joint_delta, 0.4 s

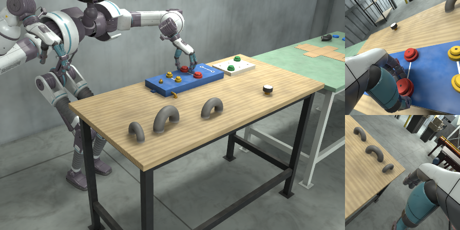R joints 13 76 69 127 90 -102 24, 460 -519 1129, 0 0 -100, 100 0 0, 119, tips 21 -14 152, 30 130 154, 6 130 155. L joints 114 68 -75 135 54 -90 80, 627 261 911, 0 0 -100, -97 -26 0, 47, tips 21 -24 153, 34 -92 155, 9 -91 155. Torso joints 309. Base. Camera 1589 -1395 1640, -47 74 -48, 84 54 2

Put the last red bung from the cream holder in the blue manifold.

L516499518494527484489507t500504500i500496500m500496500
